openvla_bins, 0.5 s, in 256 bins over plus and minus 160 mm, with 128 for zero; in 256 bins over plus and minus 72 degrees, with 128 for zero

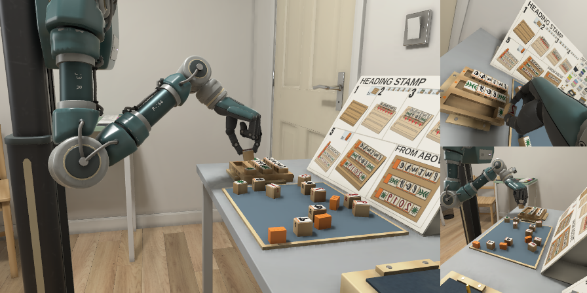R 68 5 853, 14 97 21, 99 -14 -4, 11, tips 15 28 124, 15 64 125, 7 45 63, -10 43 56, -22 42 51. Base. Camera 263, 0 -98 -20

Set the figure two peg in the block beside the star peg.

126 133 151 129 110 122 0 128 128 128 128 128 128 128 128 128 128 128 128 128 128 128 128 128 128
